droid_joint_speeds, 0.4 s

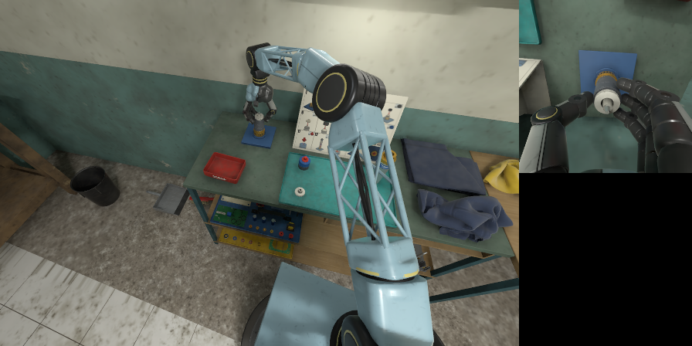R joints -25 60 29 54 -26 72 -49, 768 537 125, 0 0 -100, -15 99 0, 45, tips 0 -32 175, 30 26 177, 0 36 179, -30 26 177. Torso joints 470. Camera 8 231 792, 55 22 -81, 37 -93 0

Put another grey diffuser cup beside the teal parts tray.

[0.00, -0.03, 0.01, -0.03, 0.01, 0.05, -0.01, 0.80, 0.000, -0.004, 0.002, 0.000, 0.003, 0.000, 0.000, 0.004, -0.001, 0.000, 0.000, 0.000, 0.000]
